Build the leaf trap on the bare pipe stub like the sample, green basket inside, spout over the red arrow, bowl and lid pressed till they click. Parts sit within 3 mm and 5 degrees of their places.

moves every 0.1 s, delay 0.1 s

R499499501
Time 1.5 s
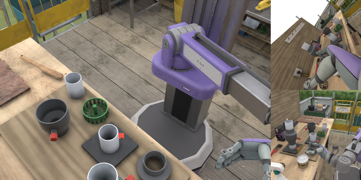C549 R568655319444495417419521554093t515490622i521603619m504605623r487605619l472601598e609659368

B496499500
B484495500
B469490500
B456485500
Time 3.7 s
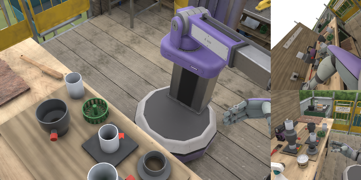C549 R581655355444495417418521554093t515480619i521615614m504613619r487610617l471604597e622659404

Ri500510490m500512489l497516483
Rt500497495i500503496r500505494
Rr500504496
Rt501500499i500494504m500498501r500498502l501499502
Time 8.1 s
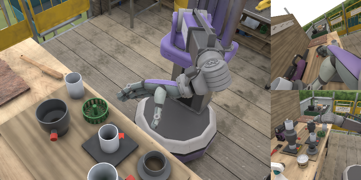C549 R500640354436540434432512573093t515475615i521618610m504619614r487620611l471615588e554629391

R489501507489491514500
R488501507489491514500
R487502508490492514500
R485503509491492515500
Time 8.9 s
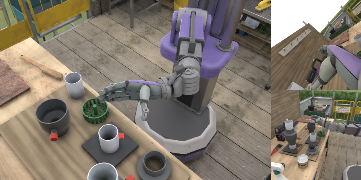C549 R490640358449496414414499552093t515475615i521618610m504619614r487619611l471615588e544652411

R480503511494489514500
R479503512495487513500
R478503512496486512500
R477504513498485511500
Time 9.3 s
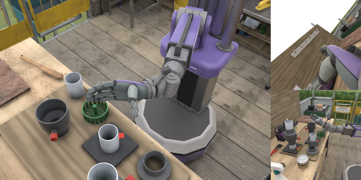C549 R483641361464480409409486539093t515475615i521618610m504619614r487619611l471615588e533663419

R475504514501485509500
R473505515505485506500
R472504516508485502500
R472505516511488498500
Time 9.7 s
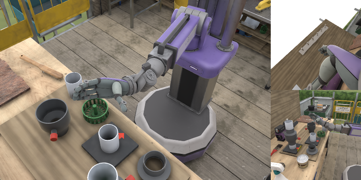C549 R475643365487478403405474519093t515475615i521618610m504619614r487619611l471615588e518668430

R472505516513491495500
R474505516514493493500
R474505516514494492500
R475505516515496491500
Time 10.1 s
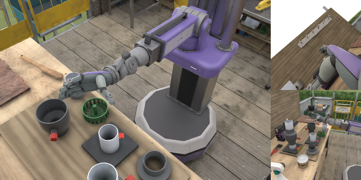C549 R464646370500494400403477501093t515475615i521618610m504619614r487619611l471615588e505663440

R476506514515499490500
R479506513515502489500
R481506512514505489500
R483505512514508489500
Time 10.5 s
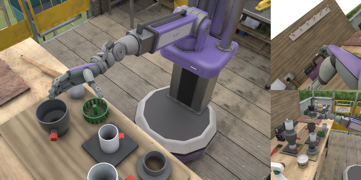C549 R455649375504514401401491495093t515475615i521618610m504619614r487619611l471615588e497655445

R484505511513510489500
R486505509512512489500
R487506509511513490500
R488506508510514491500
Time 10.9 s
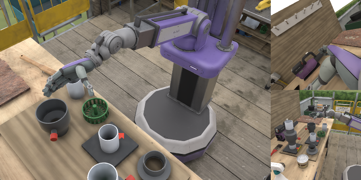C549 R448652379495531405400506507093t515475615i521618610m504619614r487619611l471615588e495646444

R488506508509515491500
R489506507509516492500
R489507507509517492500
R490507507509517493500
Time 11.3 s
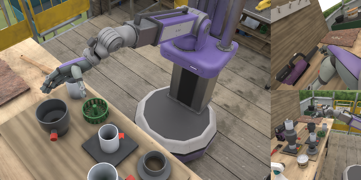C549 R443656382481545413405515528093t515475615i521618610m504619614r487619611l471615588e495641438

R490508507508517493500
R492508506508516494500
R492508505508517494500
R492508505509517494500
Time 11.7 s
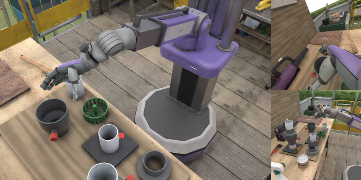C549 R439659385467556424416519550093t515475615i521618610m504619614r487619611l471615588e494637429

R493509505509517494500
R493510505509517494500
R494510504509517494500
R494510503509516494500
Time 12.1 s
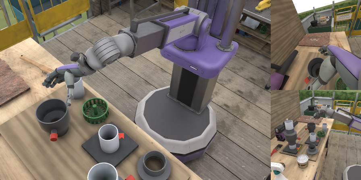C549 R435663388456567441431518571093t515475615i521618610m504619614r487619611l471615588e492636418

R495510503509516494500
R496511504510517494500
R497511503510516493500
R497511502510515493500
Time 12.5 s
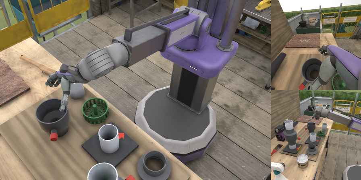C549 R433668389450577460450512586093t515475615i521618610m504619614r487619611l471615588e488636406

R497510502509515493500
R499509502508513494500
R499508501507510495500
R500506501505507496500
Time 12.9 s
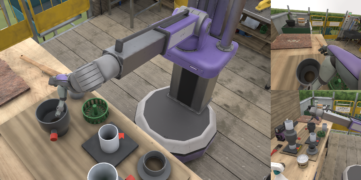C549 R432673390451585480469504595093t515475615i521618610m504619614r487619611l471615588e482637395

R500503501503505497500
hold
hold
hold
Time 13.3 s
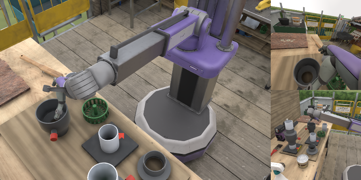C549 R432675391454588489477500597093t515475615i521618610m504619614r487619611l471615588e479639390

R497500501
R494503500
R490508500
R488513500
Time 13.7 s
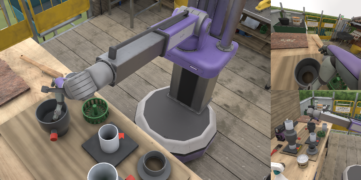C549 R431676390454588489477500597093t515475615i521618610m504619614r487619611l471615588e478639390

R489518500
R491520500
R494518501500500500500
R497516502
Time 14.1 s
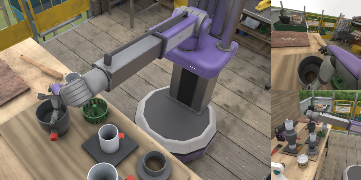C549 R427683390454588489477500597093t515475615i521618610m504619614r487619611l471615588e474645389

R500515501
R501513501
R501507501
R500502502
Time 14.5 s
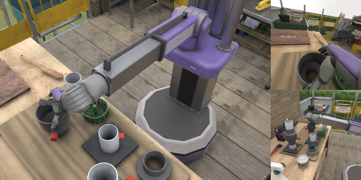C549 R426689390454588489477500597093t515475615i521618610m504619614r487619611l471615588e473651389

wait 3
Rt500504501i500497502m500497502r500497502l500496503
Rt500506502i500495504m500495504r500495503l500495504
Rr500495503l500496504
Rt500504501i500495503m500495503r500496503l500497503
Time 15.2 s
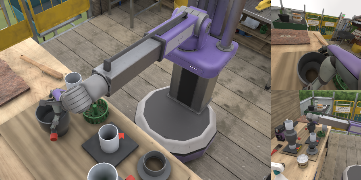C549 R426689390454588489477500597093t515478616i521615612m504617616r487617612l471611591e473651390

Rt500498499i500494503m500494503r500497502l500495504
Rt500498499i500494503m500495503r500497502
Ri500496503m500496503r500496503l500496503
Ri500501500m500496503l500495503
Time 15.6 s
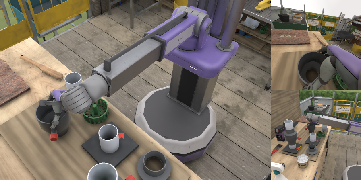C549 R426689390454588489477500597093t515478616i521609616m504610620r488612615l471606595e473651389

Rm500495502r500495503
Ri500501499m500494501r500493502l501496503
R500499501500500500500m500494500r500493502
Rt500508503i500493502m500498500
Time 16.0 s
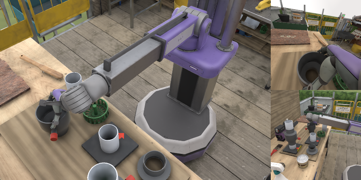C549 R426689390454588489477500597093t515478616i521610616m504605622r488606619l471601598e473651389

Rt501528507i499483505m500493501
Rt503546506i499475505m500486502
R500495501500499500500t503550503i499472505m500481502
R500489502500498500500t501549501i499469506m501478502r500492502l500499501
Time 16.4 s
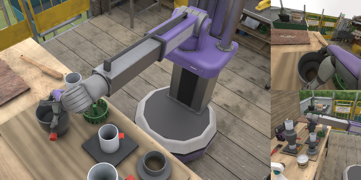C549 R426689390454588489476500597093t516485619i521607617m504605622r487603620l472600599e473651389

R501481502500495500500t499550499i499467506m501476501l500497501
R503476501500490500500t498550499r501492502
R505472500500485501500i499466506
R508472499499481501500
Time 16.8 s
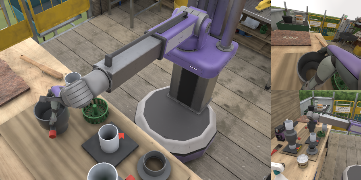C549 R427684390455588486470500595093t517486621i522608617m503605622r487601620l472597600e475646391

R510473499499480501500t497549499
R511477498500479500500
R512479498500479500500t495548498i498464506m503474501
R513481497499479500500
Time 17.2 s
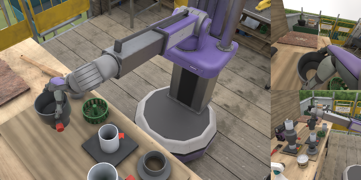C549 R430674388460588475446500584093t517486621i522609617m503606622r487602620l472597600e482639399

R514482497499479501500
R514483496499479501500t495547498r502491502
R514485496499479500500
R514486497499479500500
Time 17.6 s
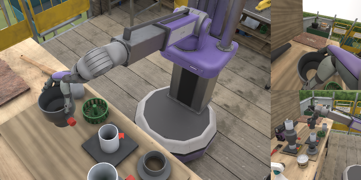C549 R436668386468588464424500565093t516487622i522609617m503606622r487603620l472597600e488634408

R515487497499479500500t495546498r501490502
R515487496499479501500
R515488496499479500500
R515489496500480500500t496545498i497463506m503472501r501489503
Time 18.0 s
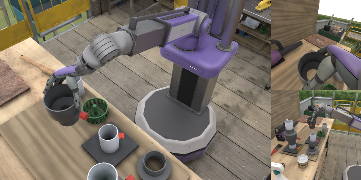C549 R442663384480587455409500541093t514487621i523609617m504607622r488603619l472597600e492630417

R516489496500480500500
R516490495499479500500
R515491495499479500500t496544499
R515491495499479500500
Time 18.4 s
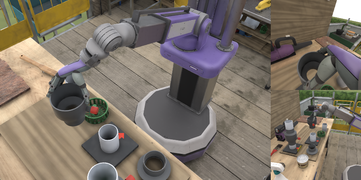C549 R448659381493587452401500514093t514487621i523609617m504607622r488603620l472597600e494627423

R516491494499479500500
R517492494499479500500
R517493494499479499500t497544499i497462506r501488503
R517494494499479499500
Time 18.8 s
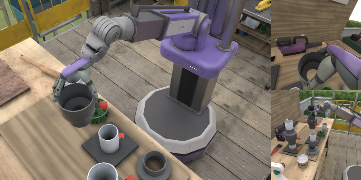C549 R455657378507587451401500486093t514486621i523609617m504607622r488603620l472597600e493625428

R518494493499479499500
R519494493499479500500
R520495492500479500500t498544499i496462506m503471501
R520497492500479500500
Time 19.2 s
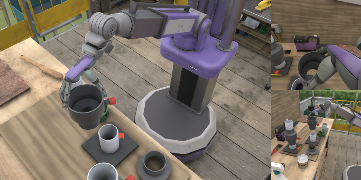C549 R463655375521586454409500458093t514486621i523609617m504606622r488603620l472597600e491624431

R521499491499480499500
R522501491499480499500
R521505492499482499500
R516509494500485499500
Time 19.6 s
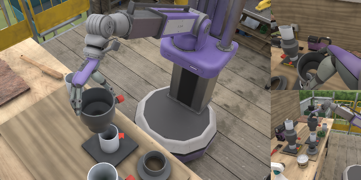C549 R472655372533586462424500435093t515486621i522609617m504606622r487603620l472597600e489624430

R511512497500489499500
R505512499500493499500
R502508501
R500504501500499500500t498544499m503472501
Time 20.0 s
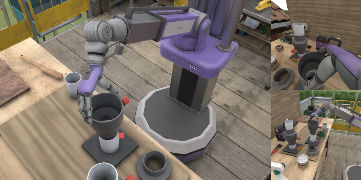C549 R477659370539586468436500423093t515486621i522609617m504606622r487603620l472597600e487628428

hold
hold
hold
R500501501500499500500
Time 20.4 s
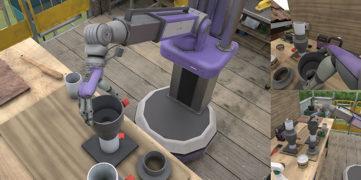C549 R477661370540586468437500422093t516486621i522609617m504606622r487603620l472597600e487629428

R500505500499498499500
R500509500
R500510501
R500513502
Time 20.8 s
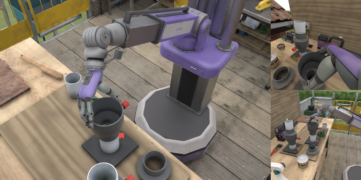C549 R477664369541585468438500421093t516486621i522609617m504606622r487603620l472597600e486631427

R500516502
R500517502
R501515501
R501513501
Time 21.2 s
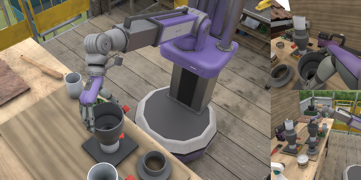C549 R477670370541585468438500421093t516486622i522609617m504606622r487603620l472597600e486637428

R501512501
R501513501
R501516500501500500500t502554497i498467507m500479502r500494501
hold
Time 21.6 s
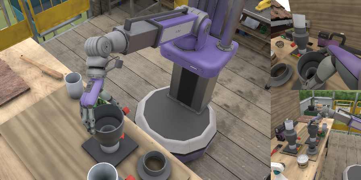C549 R477673370541585467438499421093t519486622i523610617m505606622r488603620l472597600e486640428

hold
R502514498
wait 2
R502508498
R502503498
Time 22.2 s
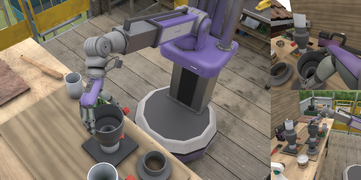C549 R477673370541585468440499420093t522488622i525611616m505607622r489603620l472597600e486641428

R502498498
R501495499
R500495499
R500495500t503553496m501478501r501492502
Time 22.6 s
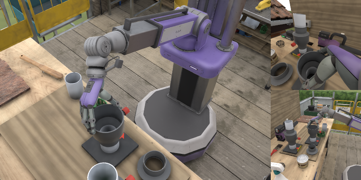C549 R477672370541586469439500421093t518488622i523611616m503607622r487603620l472597600e486639428

hold
hold
R500497501t500528503i499484505m501490502r501497501
R500498501t500501501i500501500m500501500r500501500
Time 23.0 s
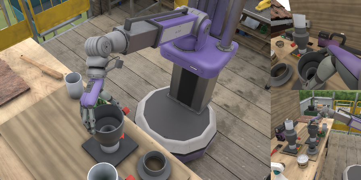C549 R477672370541585468438500421093t517487621i522610616m503606622r487602620l472597600e487639428

Rt500500501i500501499r500501500l500501500
Rt501500500i500501499m500501499r500501500l500501499
R500499501t501502500m500501499r500501500l500502499
R500498501t501502500i500501499m500502499r500502500l500502499
R500491501t501497497i500504496m500505497r500505498l500506497
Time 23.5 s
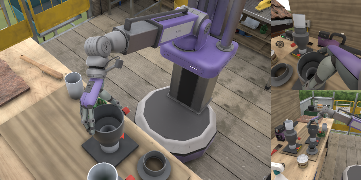C549 R477672370541586468438500421093t517484621i522612615m502609621r486605620l472598600e487639428

R499483503500501500500t500494495i500505495m501507495r501510494l500510494
R496482510501504501500t499490493i499506495m501509494r501511493l500512492
R493487520502507502500t497493496m501507495r501509494
R489496532503511503500t498497498i499501499m501504497r500506495l499506495
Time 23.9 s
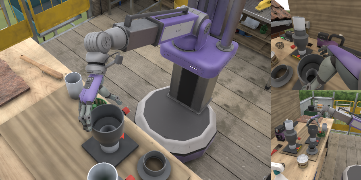C549 R477668371540586468437500423093t517478616i522617611m503616617r487615615l472608594e487635429

R487505540504515504500t501499500r500503497l499504497
R486512542505518505500
R486515541506519505500
R487518539507519504500
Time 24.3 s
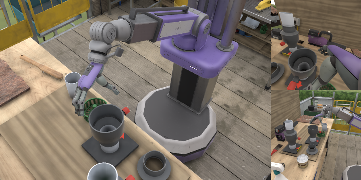C549 R471669384529589465423500436093t515476615i521618610m504620614r487620611l471614589e491635439

R487520537507519504500
R487523535508519504500
R488526534507518503500
R490528530507516502500
